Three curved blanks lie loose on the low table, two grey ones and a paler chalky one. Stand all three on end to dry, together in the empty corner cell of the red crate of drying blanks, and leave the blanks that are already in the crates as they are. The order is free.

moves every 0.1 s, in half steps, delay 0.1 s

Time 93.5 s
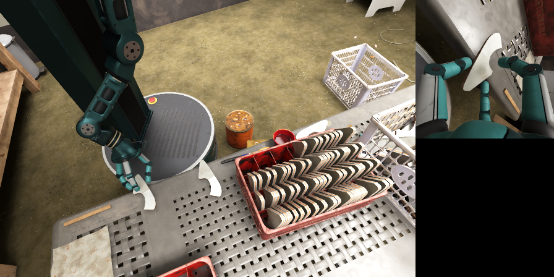C554 R425669329527567431432463437056t500464653i531518653m469518652e434583395

R500502500t500512500i490494500m510494500
Rt500512500i489494500m510494500
Rt500503499i497498499m504498499
Rt500508496i493496496m512493495
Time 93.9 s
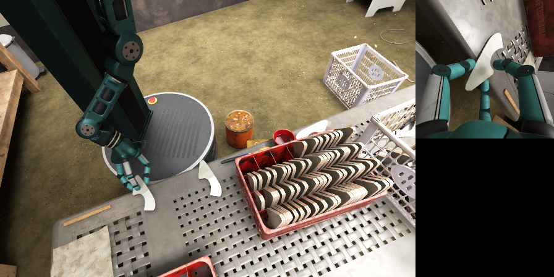C554 R425669329528567431433463436039t500472654i521512653m473515654e433583395

Rt500514493i487493492m519489490
R500498500t500517492i485492491m521488489
R501490498504500501500t500519493i488493494m522487489
R501482498508500502500i494497498
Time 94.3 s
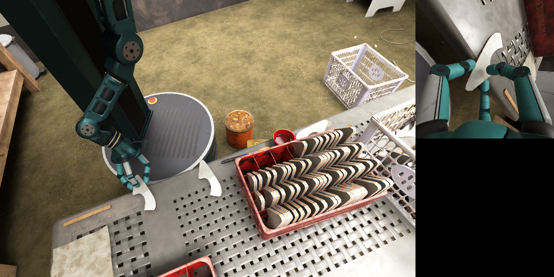C554 R425668329528568432433463436027t500472652i507504644m475514652e434583395

R501474496515500506500i498499500
R502466494524500509500
R504462495532500513500
R502462492534500514500
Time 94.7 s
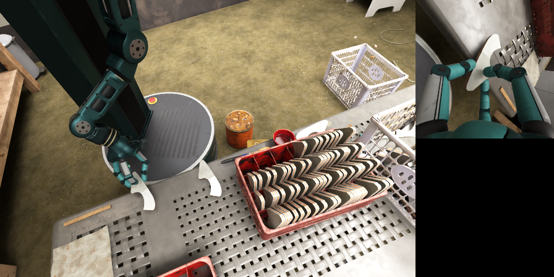C554 R426663328524578442435469431025t500472653i505503644m475514652e436583397

R502462494528500510500
R502464494523500508500
R501470498
R501476498504500501500
